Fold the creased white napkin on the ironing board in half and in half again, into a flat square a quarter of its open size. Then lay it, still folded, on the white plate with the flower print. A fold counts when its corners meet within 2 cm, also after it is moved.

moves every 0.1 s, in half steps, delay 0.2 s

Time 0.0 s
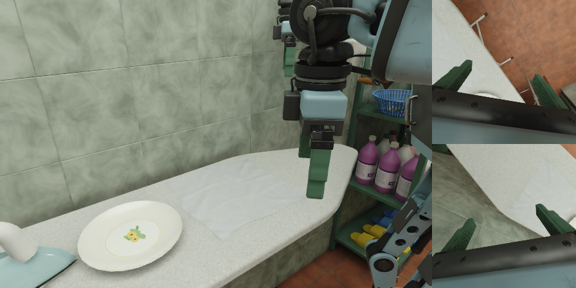C524 R549534445501600500482500402110e597476505 L534555340501600500481500402110e594510292

hold
Re504488495
Re512470488
Re518456480
Re522454477
Re518458471
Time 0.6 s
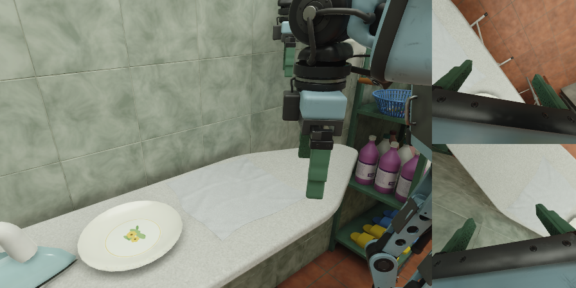C524 R549534445501600500482500402110e599470503 L534555340501600500481500402110e594510292

Re519460469
R499502502e520464472
Re515474478
hold
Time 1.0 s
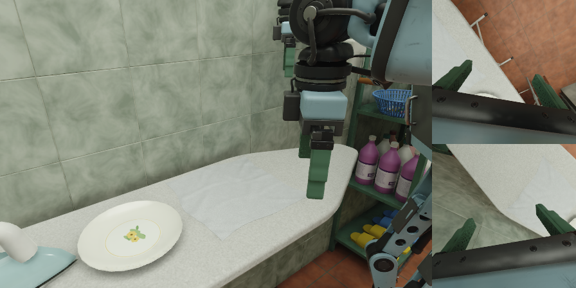C524 R549534445501600499482500402110e603462497 L534555340500600500481501402110e594510292

hold
hold
R502498501
R503496499 L500506500e496516500
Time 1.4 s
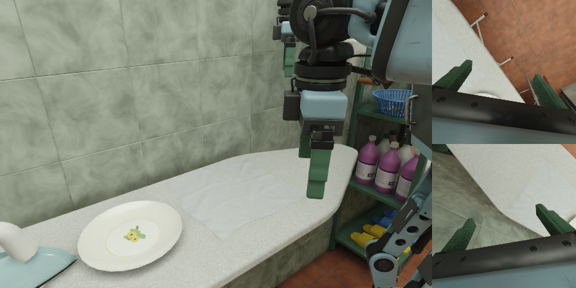C524 R549534445501600500482500402110e604461495 L534555340501600500481500402110e594510292

R500496500 L500516500501500498500e494534499
R500498500e497508507 L501528498499500497500e489548499
Re498508508 L498528499e490552498
Re495516511 L502534501e488558497
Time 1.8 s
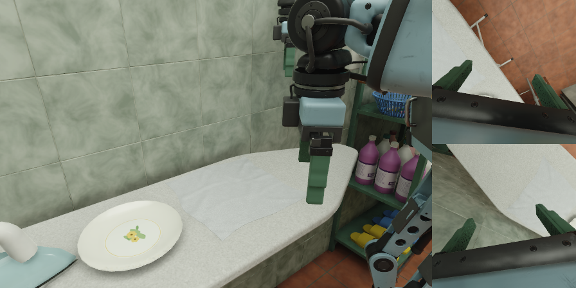C524 R549533445501600499481500402110e603461496 L534559340502600500481501402110e593516292

Re497520512 L500532500500500500500e490560498
Re498524510 L500534500e490562498
R500498500e498528508 L500536500e490564498
Re498532508 L500538500e490564498
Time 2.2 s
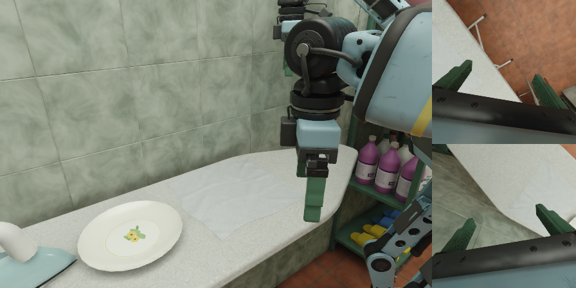C524 R549533445501600499482500402110e602466499 L534567340502600500481501402110e591529291

Re499530506 L500532500e492558498
R500498500e499528502 L500530500e493554501
Re499526502 L500526500499500502500e495550502
R498502499e498522499 L500522500e495542502
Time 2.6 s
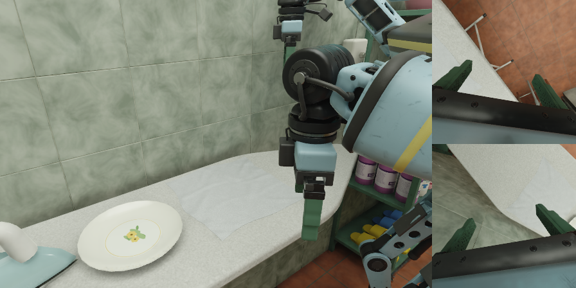C524 R549533445501600499482500402110e602473500 L535574340502600500481501402110e589542291

Re498516499 L500516500e497534503
R500504500 Le497526503
R500502500 L500504500502500501500
hold
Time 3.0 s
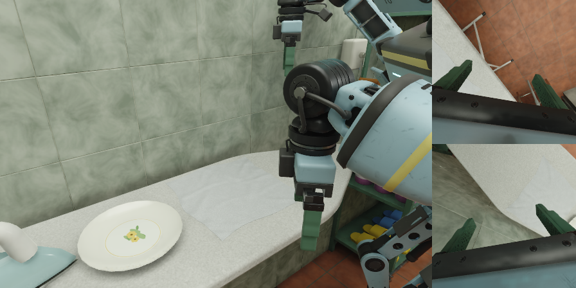C524 R549533445501600500482500402110e602476500 L535578340501600500481500402110e588550292

L500502500500500500500
hold
hold
L510502535501514503482e491496505
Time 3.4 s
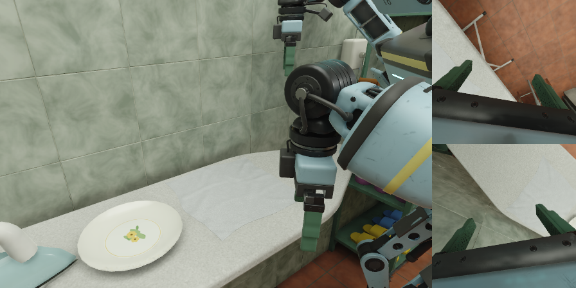C524 R549533445501600499482500402110e602476500 L535578340500600501481501402110e588550291

L521502574503528508463e482488511
L527502590503532508500e475492517
L526504587503532508462e474492519
L526506587505534509500e468500527
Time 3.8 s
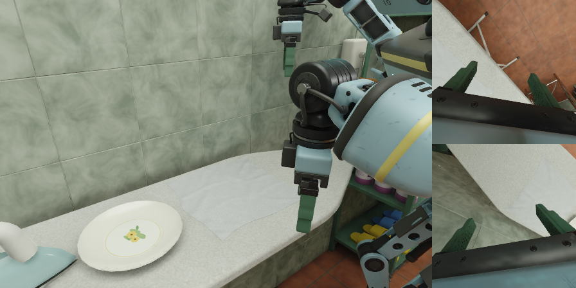C524 R549533445501600500482500402110e602476500 L538578352496600502466501406079e585549293

L526504587505534509472e466508531
L528506588504532506500
L526506587504532506489e458508542
L528508588506534507500e459508545
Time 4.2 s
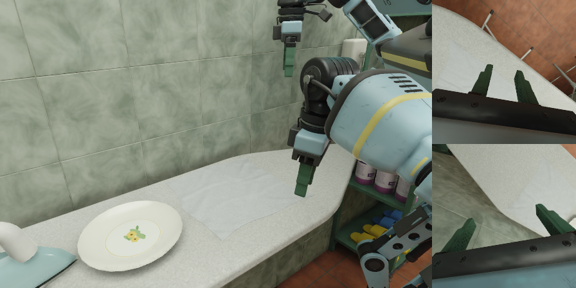C524 R549533445501600500482500402110e602476500 L544579371491599506444500417036e577550301

R500500500 L526506587505534509500e459510551
L527506590505532509500
L527508585503532508500
L521508569504526506500
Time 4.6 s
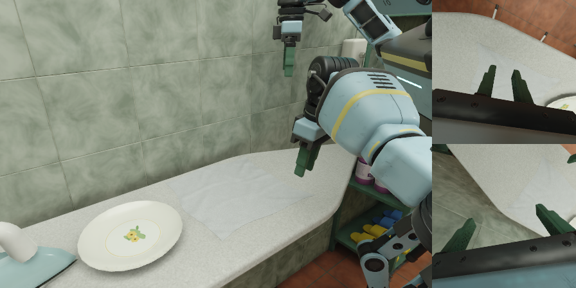C524 R549534445501600500482500402110e602476500 L550580390487599512425498434030e568552312

L515508549503518503500
L508506526501510503500
L503502508
hold
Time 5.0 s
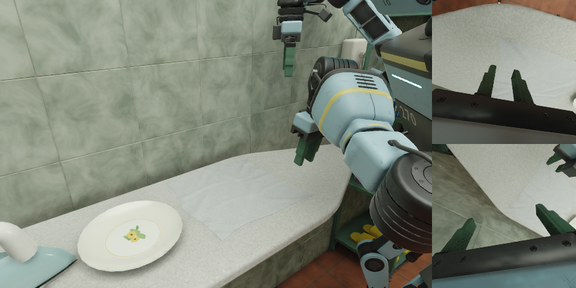C524 R549534445501600500482500402110e602477500 L553582401486598515416496445030e562554320

hold
hold
hold
L491524514
L486548526
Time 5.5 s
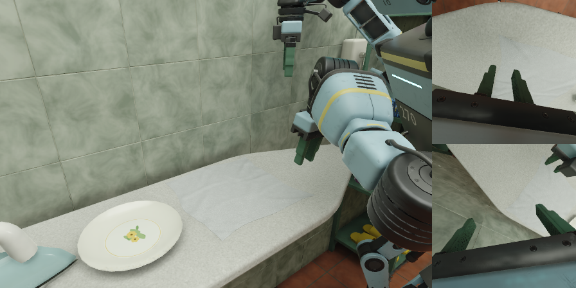C524 R549534445501600500482500402110e602477500 L553582401486598515416496446030e562554320

L485562528
L487564523
L491566514
L494564508
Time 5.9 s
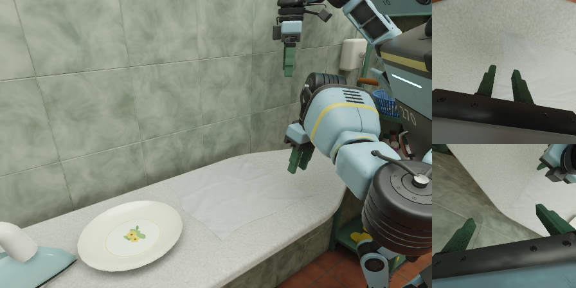C524 R549534445501600499482500402110e602477500 L550593407486598515416496445030e562561324

L497550505
L499532502
L500514500
hold
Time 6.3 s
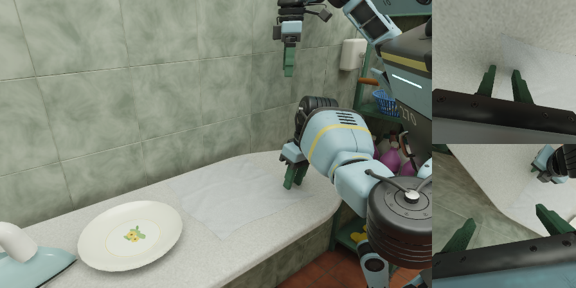C524 R549534445501600500482500402110e602477500 L549604408486598515416496446030e564566324

hold
L497510497500500500493
L494510495500500500485
L486510491497500501500
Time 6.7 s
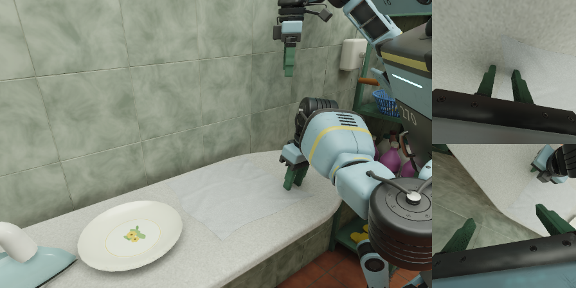C524 R549534445501600499482500402110e602477500 L550604408487598516416497446024e564566324

L488510492497500501494
L486510491
L490510493500500500495
L489510491
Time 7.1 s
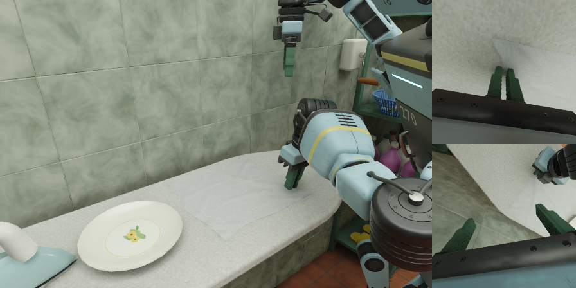C524 R550534445501600499482500402110e602477500 L548604407486598516416496446009e565566323

L489510491
hold
L493506492
L481480485
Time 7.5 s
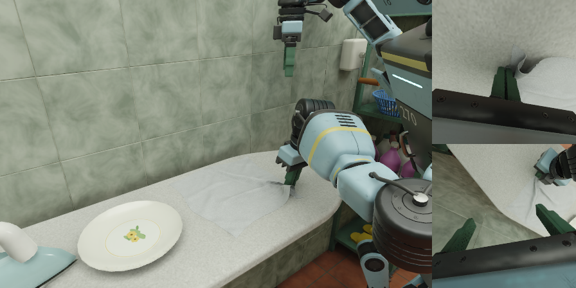C524 R550534445501600499482500402110e602477500 L547604406486598516416497446002e565565322

L466450478e494464489
L460432477500500500500
L464438477
L480464486
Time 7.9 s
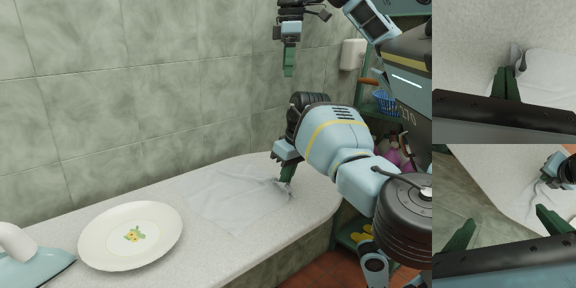C524 R549533445501600499482500402110e602476500 L541595403486598516416497446002e564559320

hold
L498500499
hold
L500500500
hold
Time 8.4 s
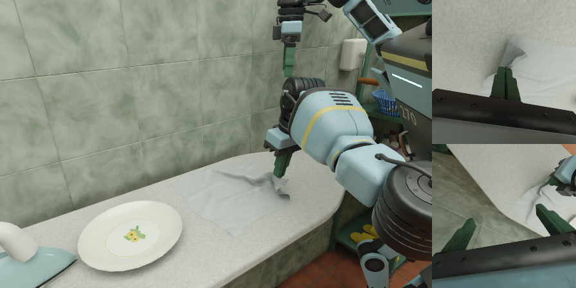C524 R549534445501600499482500402110e602476500 L538590401486598516416497446002e564557320

L498496499
L491478491501498498500
L481458485501494498500
L474452479
L471458478500498500500
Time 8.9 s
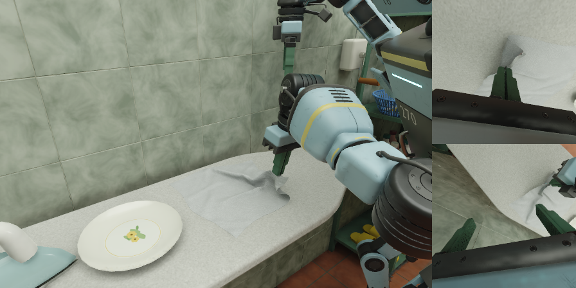C524 R549534445501600500482500402110e602476500 L536586399487598516417498444002e563555319

L466466478501498498500
L464476477501498498500
L462490473500498500500
L459504470500498500500
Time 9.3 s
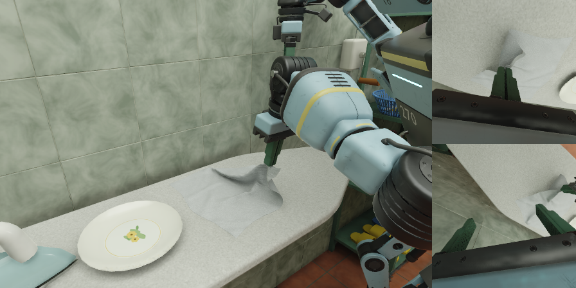C524 R549534445501600499482500402110e602476500 L528578394487598516418499443002e563551318

L456518471500498500500
L458528472500498500500
L460540473500498500500
L463546474500498500500
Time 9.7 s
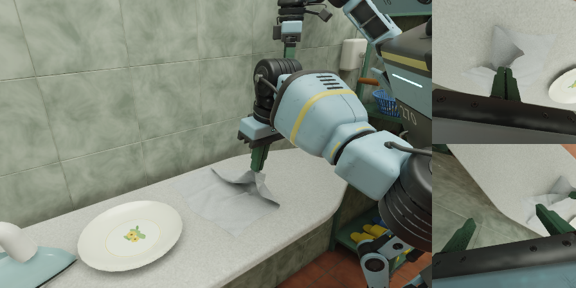C524 R549534445501600499482500402110e602476500 L520581388487598516419499442002e565552316

L468556479500498500500
L473562481501498498500
L479566484e507516494
L484564488500498500500
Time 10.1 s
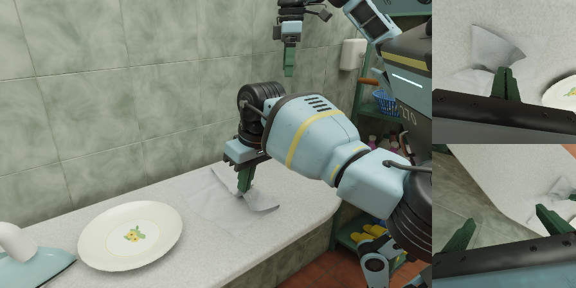C524 R549534445501600499482500402110e602476500 L513593383488598516419500441002e566556315

L492544494
L496522498502498501508
L496506498
L494502495500500500511
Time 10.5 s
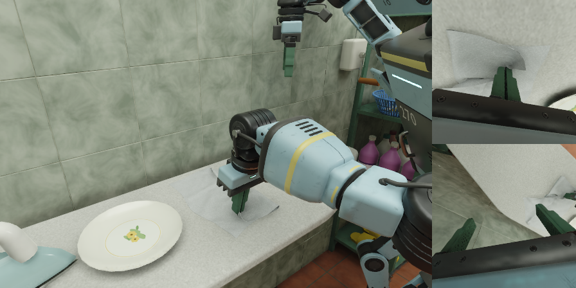C524 R549534445501600499482500402110e602476500 L510603382488598517420500440009e567559314

L490500493
L490496493500500500506
L486476491
L486456491500502500500
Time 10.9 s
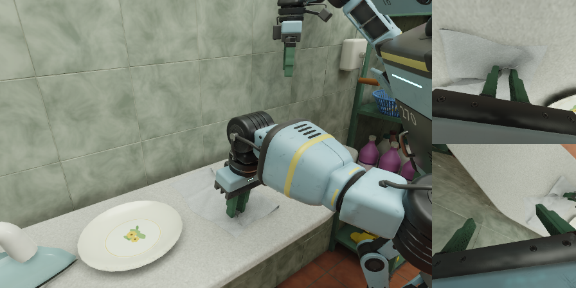C524 R549534445501600499482500402110e602477500 L509603380488598517420500440026e567559314

L492456503502516501500
L502466519504530500500
L508472526504536500500
L509474528504536500500
